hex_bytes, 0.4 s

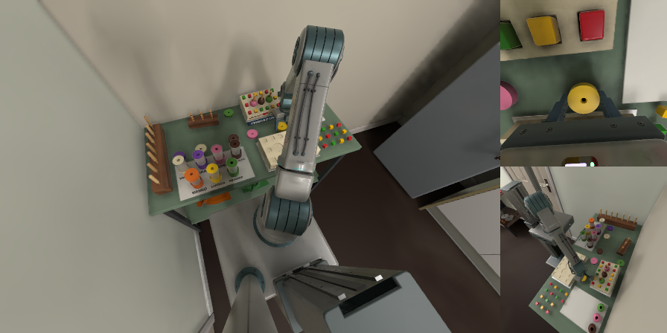R 174 707 644, 0 100 0, 94 0 34, 56. Base. Camera 733, 0 88 48, 100 0 0

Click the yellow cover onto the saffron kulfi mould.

7475D54908037B2683937800800800
